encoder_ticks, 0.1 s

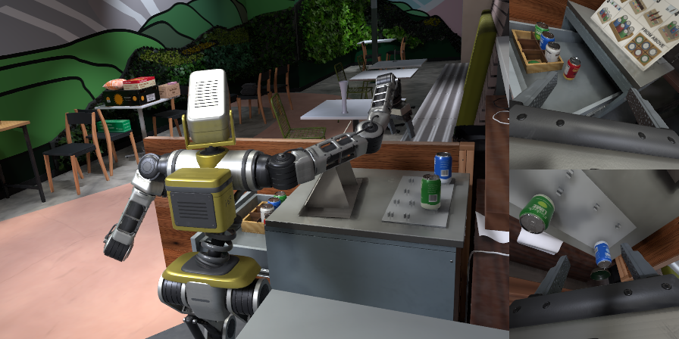R joints 103 51 -71 50 64 -100 34, 558 -525 505, 27 -24 -93, 66 75 0, 81. L joints -26 24 32 134 92 -70 145, 337 231 320, 60 -73 -33, -69 -68 25, 110. Torso joints 368. Base. Camera -1166 -631 950, 88 36 -31, 35 -93 -10
3217,2631,1238,2620,2772,909,2439,81,1755,2322,2409,3577,3097,1256,3695,110,368,0,0,2048

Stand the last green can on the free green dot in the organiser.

3153,2726,1250,2750,2776,908,2556,81,1755,2322,2409,3577,3097,1256,3694,110,368,0,0,2048
